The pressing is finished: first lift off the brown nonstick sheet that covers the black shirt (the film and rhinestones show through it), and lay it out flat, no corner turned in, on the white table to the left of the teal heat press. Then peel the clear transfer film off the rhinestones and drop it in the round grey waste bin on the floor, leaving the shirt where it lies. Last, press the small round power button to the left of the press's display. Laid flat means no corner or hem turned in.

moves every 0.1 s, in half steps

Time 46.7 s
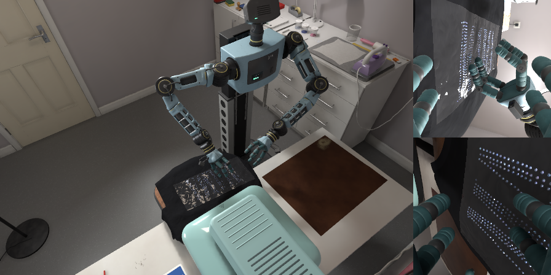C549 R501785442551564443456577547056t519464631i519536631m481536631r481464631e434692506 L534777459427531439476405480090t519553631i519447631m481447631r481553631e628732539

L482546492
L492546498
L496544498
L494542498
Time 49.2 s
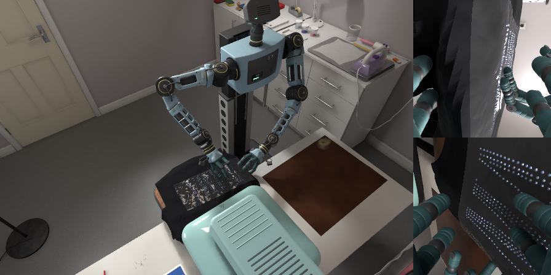C549 R501785442551564443456577547056t519464631i519536631m481536631r481464631e434692506 L526795454427531439476405480090t519553631i519447631m481447631r481553631e606746545

Le508484482
L502504500
R506508502 L506514498
R508510502 L510522496e484500496
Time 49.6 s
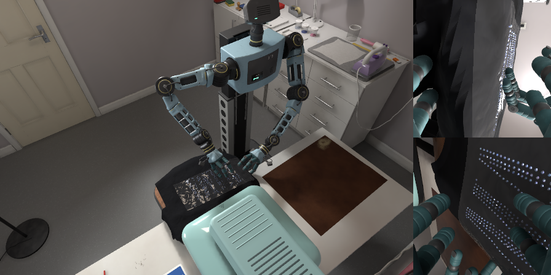C549 R501785442551564443456577547056t519464631i519536631m481536631r481464631e434692506 L527796453427531439476405480089t519553631i519447631m481447631r481553631e607744543

R512510500 L512526494
R514510500 L510524494
R518510498
R518508496 L508510498i500498499
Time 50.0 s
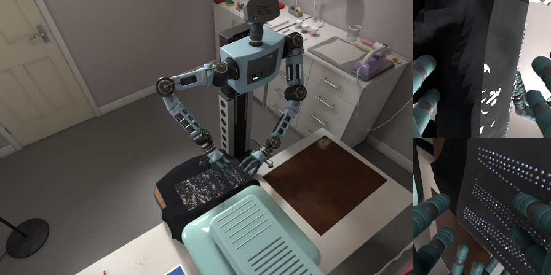C549 R502785442551564443456576547056t519464631i519536631m481536631r481464631e435692504 L528799453427531439476405480087t519553631i519450632m481449632r481553631e604744542

L514506504i500496499
R512510496i500514501 L522504509i500495499m500497499
L528502513i500493499m500496499
L532502517i500492499m500495499
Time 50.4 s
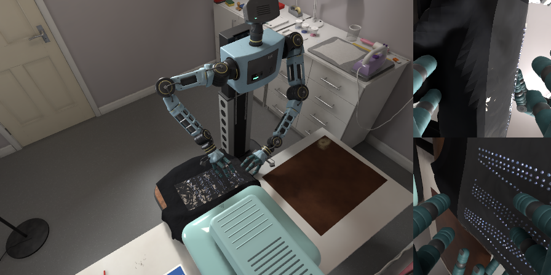C549 R503785442551565443456576547056t519464631i519536631m481536631r481464631e435692503 L531799455427531439476405480086t519553631i519451632m481450631r481553631e607745544

Rm500518500 L532502517m500494499
L530504515i500492498m500494499
Li500492498m500494499
L512504504i500491498m500494499
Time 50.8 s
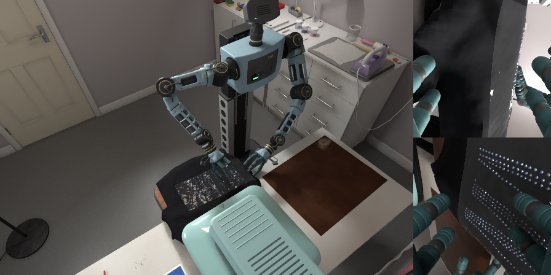C549 R503785442551565443456576547056t519464631i519536631m481536631r481464631e435692503 L535799457427531439476405480087t519553631i519450631m481449631r481553631e612746546

Lm500493499
Ri500515500 Li500491498
Li500490498
Lm500493498
Rm500519500 Li500490498
Lm500493498
Li500489498m500492498
Rm500519499
hold
Ri500516500 Li500489497
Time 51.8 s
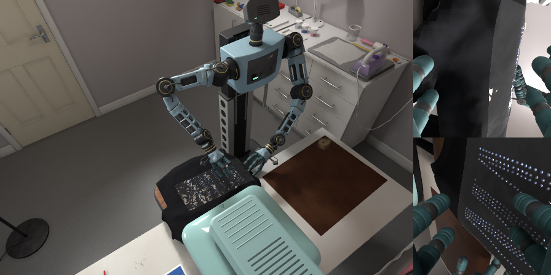C549 R503785442551565443456576547056t519464631i519536631m481535631r481464631e435692504 L535799457427530439476405481089t519553631i519448631m481447631r481553631e613746546

R516502506496504494500t500511500i500494501m500495501r500511500
R524490521488510488500t500506499i500492499m500492499r500509499e500508502 Li500488497
R539478545482516482500t500504500i500496500m500496500r500504500e502502496 Lm500492499
R552466571480520482500t500505500i500494500m500495500r500505500e511496478
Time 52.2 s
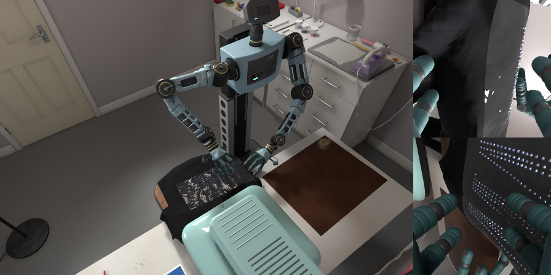C549 R507783446551558437464582545043t519470631i519530631m481530631r481471631e435693504 L535799457427531439477405480088t519553631i519449631m481448631r481553631e613746546

R562468597482522486500t500502500i500496500m500496500r500504500e519506450 Li500487497
R567482612486520490500t500512497i500482495m500482495r500518495e534532419
R565498614490518492500t500502500i500497500m500497500r500502500e550560405 Li500487497
R559512611494514494500t500507498i500489497m500490497r500510497e560586411 Li500487497m500492498
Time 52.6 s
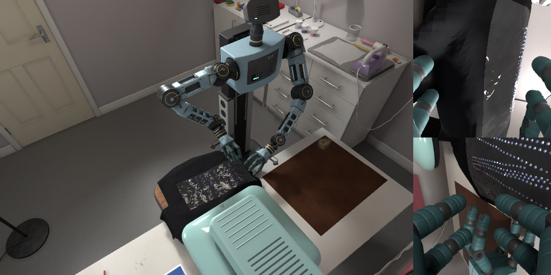C549 R517780464547549427474587542026t519478630i519520630m481520630r481480630e440696493 L535799457427531439477405480089t519553631i519448631m481447631r481553631e613746546

R552516599496510496500t500497502i500506502m500506502r500494502e558596433
R544518585498506498500t500497501e551592455 Li500486497
R533514561m500506502r500493502
R519508534
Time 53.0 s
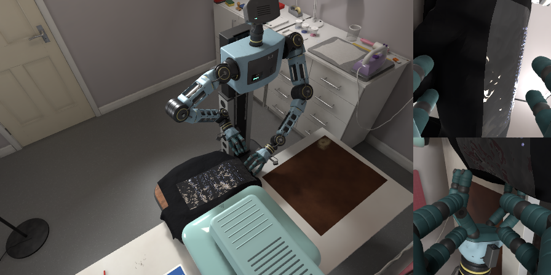C549 R524783477545548424476588542033t519475631i519524631m481524631r481476631e448711484 L535799457427531439477405480089t519553631i519448631m481447631r481553631e613746546

Li500486496
Li500485496
Lm500491498
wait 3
R502502500 Li500484496
R502502498
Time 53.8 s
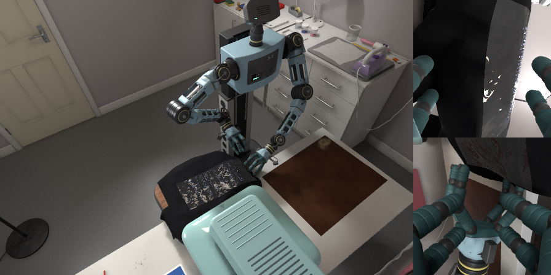C549 R525783478545548425476588542034t519475631i519525631m481525631r481475631e450713483 L535799457427531439477405480089t519553631i519448631m481447631r481553631e613746546

Li500484495
hold
Li500484495
hold
Li500483496
R500502502
R490504506500502502500
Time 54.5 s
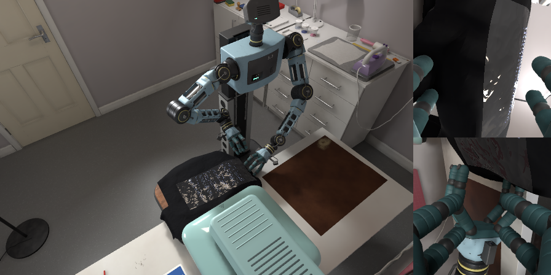C549 R525783478545548425476588542034t519475631i519525631m481525631r481475631e450713483 L535799457427531439477405480089t519553631i519448631m481447631r481553631e613746546

R478510507 Li500483495
R472516509500504502500
R474524507500506502500
R482530504500508502500
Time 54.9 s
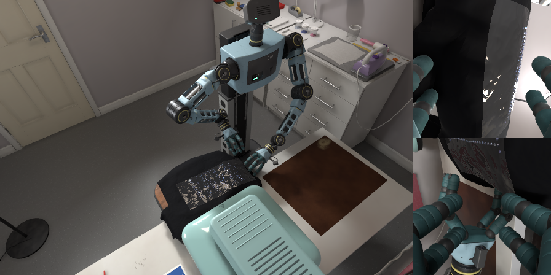C549 R520786479543548424476588542034t519475631i519525631m481525631r481475631e449713484 L535799457427531439477405480089t519553631i519448631m481447631r481553631e613746546

R490536498500508500500 Lm500491497
R492536494498510500500
R490536492498514498500
R486534490496518498500 Li500482495
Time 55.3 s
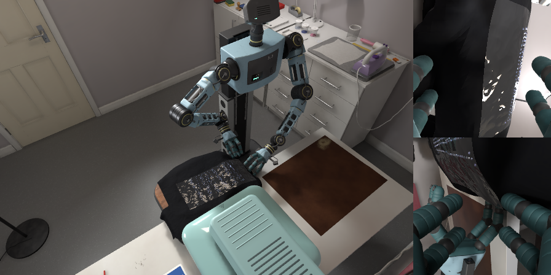C549 R518793478538547420480588543034t519475631i519525631m481525631r481475631e452718483 L535799457427531439477405480089t519553631i519447631m481447630r481553631e613746546

R484530490496518498500 Lm500492498
R488520492496514500500
hold
Ri500501500 Lm500492499
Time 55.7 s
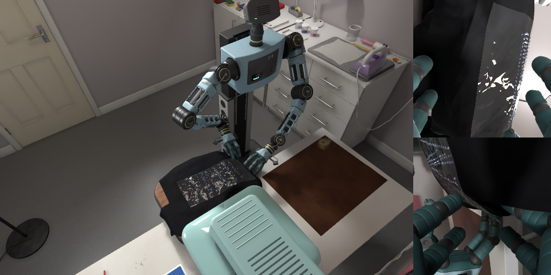C549 R517796476532545417484589542033t519475631i519524631m481525631r481475631e455722482 L535799457427530439477405480089t519553631i519447631m481447630r481553631e613746546

hold
hold
hold
hold
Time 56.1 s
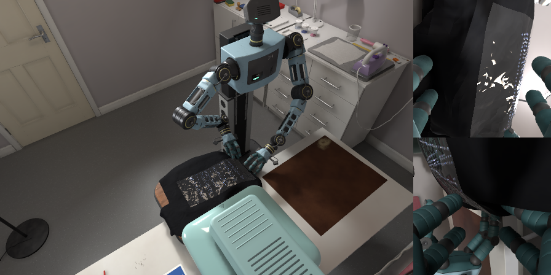C549 R517796476532546417484589543033t519475631i519524631m481525631r481475631e455723482 L535799457427530439477405480090t519553631i519447631m481446631r481553631e613746546

Ri500502500
Lm500493498
hold
Li500482494
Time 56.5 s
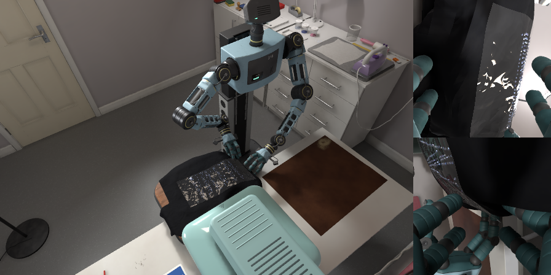C549 R516796476532546417484589543034t519475631i519525631m481525631r481475631e455723482 L535799457427530439477405480090t519553631i519447631m481447631r481553631e613746546

hold
Lm500493499
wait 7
Li500481495
R500500498498498502500i500500501
R506502496494494510500
R514504492490488518500 Lm500494498
R518504488487486524500
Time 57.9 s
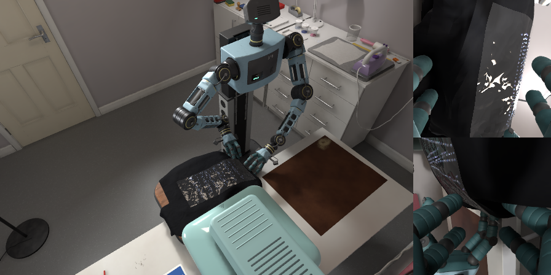C549 R517796476532545417479589540034t519475631i519526632m481525631r481475631e456723482 L535799457427531439477405480090t519553631i519447631m481446631r481553631e613746546

R522504487485486524500
R524504487487488524500e522512487
R522502489487488522500 Lm500494499
R516500492i500500499
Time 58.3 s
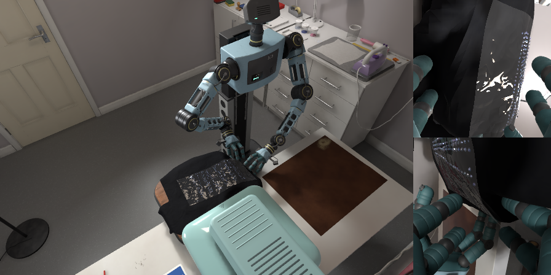C549 R521797474533543416464588531034t519475631i519526632m481525631r481475631e459725481 L535799457427531439476405480090t519553631i519447631m481447631r481553631e613746546

Ri500499499
R504500498
hold
R502500500
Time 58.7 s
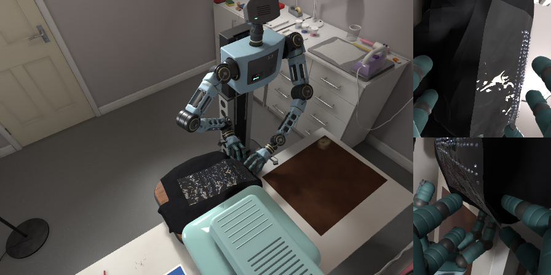C549 R522797473533542416461588529034t519475631i519525631m481525631r481475631e460726480 L535799457427531439476405480090t519553631i519447631m481447631r481553631e613746546

hold
hold
hold
hold
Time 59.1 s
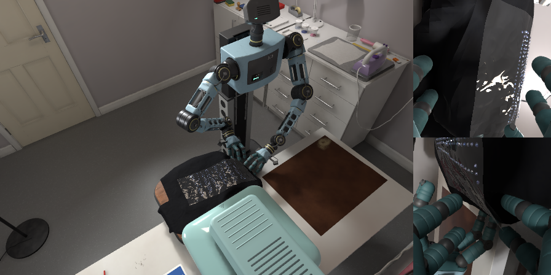C549 R522797473533542416461588529034t519475631i519525631m481525631r481475631e460726480 L535799457427531439476405480090t519553631i519447631m481447631r481553631e613746546

hold
hold
hold
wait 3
R508494502
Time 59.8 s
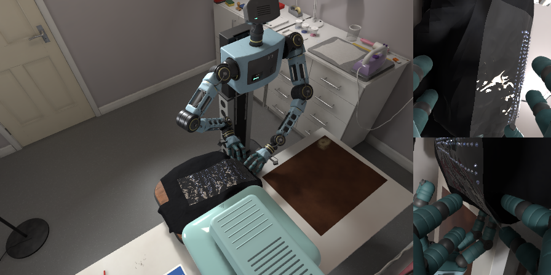C549 R522797473533542416461588529034t519475631i519525631m481525631r481475631e460726480 L535799457427531439476405480090t519553631i519447631m481447631r481553631e613746546

R514488504 Lm500495499
R518482504i500500501
R516478504 Li500480494
R514476502
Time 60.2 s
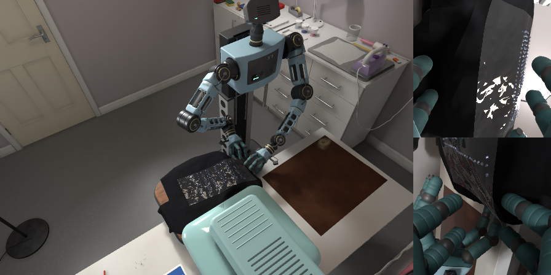C549 R524794474533542416461588529034t519475631i519525631m481525631r481475631e460726480 L535799457427531439476405480090t519553631i519447631m481447631r481553631e613746546

R512476500
hold
Ri500499499
R502496500 Lm500495500
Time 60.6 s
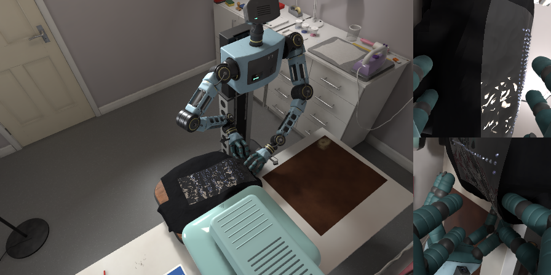C549 R526792474533542416461588529034t519475631i519526632m481525631r481475631e460725480 L535799457427531439476405480090t519553631i519447631m481447631r481553631e613746546

hold
hold
hold
hold
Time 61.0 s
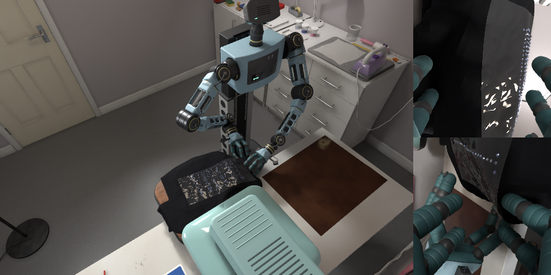C549 R526791474533542416461588529034t519475631i519525631m481525631r481475631e460725480 L535799457427531439476405480090t519553631i519447631m481447632r481553631e613746546

hold
Lm500494498
hold
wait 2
Ri500499500
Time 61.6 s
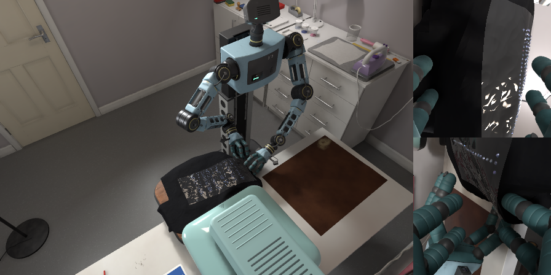C549 R526791474533542416461588529034t519475631i519525631m481525631r481475631e460725480 L535799457427531439476405480090t519553631i519447631m481447631r481553631e613746546

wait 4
R500492504492500498500 Li500479494
R498484506486500496500i500498500
R496478508482500494500
R496474508480500494500
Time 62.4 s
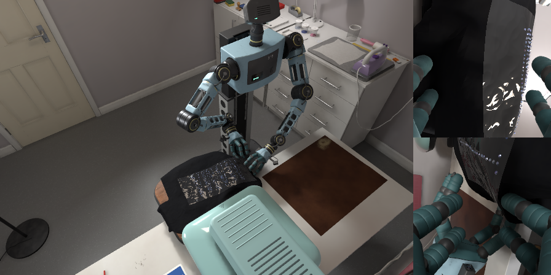C549 R525789474534537413463590524034t519475631i519525631m481525631r481475631e460726480 L535799457427531439476405480090t519553631i519447631m481447631r481553631e613746546

R496472506482500494500e494508512
R498474504484500494500e492506512 Lm500495498
R498482502488500496500e492504510
R500490502i500499499
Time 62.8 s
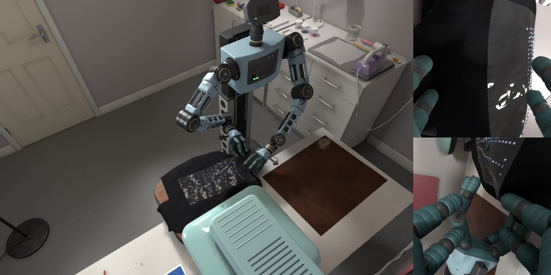C549 R525785475535527410466593515034t519475631i519525631m481525631r481475631e459727482 L535799457427531439476405480090t519553631i519447631m481447631r481553631e614746546

hold
hold
Li500479493
hold
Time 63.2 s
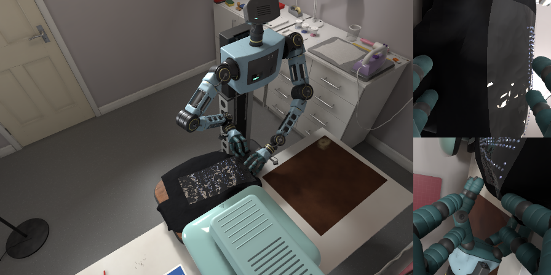C549 R525784475535526410467593514034t519475631i519525631m481525631r481475631e459727482 L535799457427531439476405480090t519553631i519447631m481447630r481553631e614746546

Ri500499500 Lm500495500
hold
hold
hold
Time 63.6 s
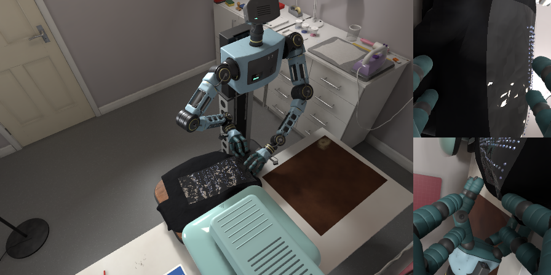C549 R525784475535526410467593514034t519475631i519525631m481525631r481475631e459727482 L535799457427531439476405480090t519553631i519447631m481447631r481553631e614746546

hold
hold
Ri500498500
hold
hold
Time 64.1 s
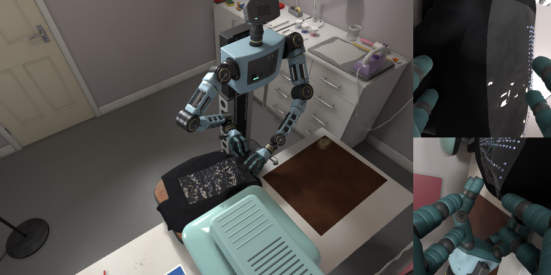C549 R525784475535526410467593514034t519475631i519525631m481525631r481475631e459727482 L535799457427531439476405480090t519553631i519447631m481447631r481553631e614746546

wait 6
Li500478492
hold
hold
hold
hold
hold
R504500496494500498500 Li500478493
R504500492490500496500
R506502490486502494500e506518510
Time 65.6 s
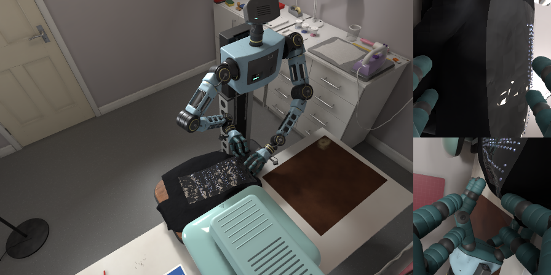C549 R525784474535522409468594511034t519475631i519525631m481525631r481475631e459728482 L535799457427531439476405480090t519553631i519447631m481447631r481553631e613746546

R506502490484502494500e504520512
R504502492488502496500
Li500478494
hold
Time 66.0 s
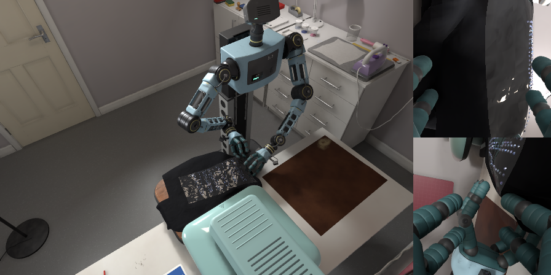C549 R525785473535516408471595505033t519475631i519525631m481525631r481475631e460731484 L535799457427531439476405480090t519553631i519447631m481447631r481553631e613746546

hold
Ri500499500 Lm500495498
hold
hold
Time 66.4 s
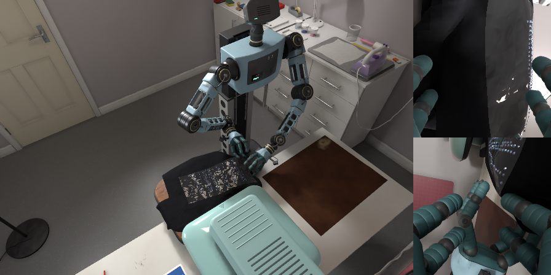C549 R525785473535516408471595505033t519475631i519525631m481525631r481475631e460731484 L535799457427531439476405480090t519553631i519447631m481447631r481553631e614746546

Lm500495499
hold
hold
hold
hold
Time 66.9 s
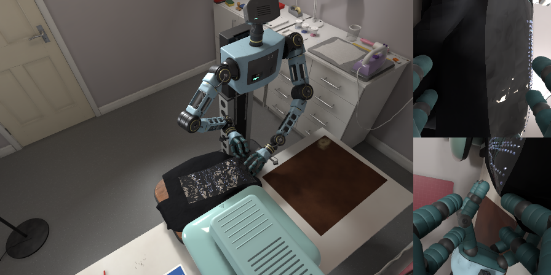C549 R525785473535516408471595505033t519475631i519525631m481525631r481475631e460731484 L535799457427531439476405480090t519553631i519447631m481446631r481553631e614746546

Li500479493m500496500
Ri500500499
Ri500500499 Li500479492
Ri500500499
Ri500499500
Ri500499501 Li500478493
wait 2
Rt500505500i500495500m500494500r500505500
R500504500i500494500
